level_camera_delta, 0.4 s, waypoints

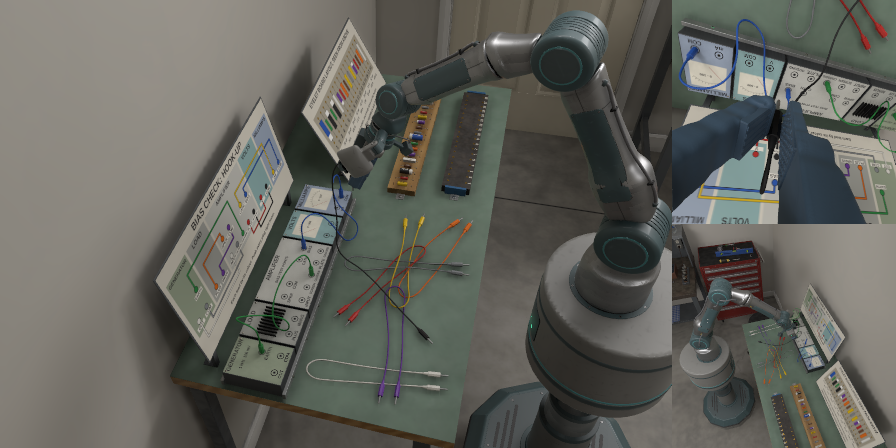R -5 1062 1123, -39 92 -2, -24 -12 -96, 10. Base. Camera 1328, -4 73 68, 100 5 0

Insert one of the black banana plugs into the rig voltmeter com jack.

R443624559510503505490
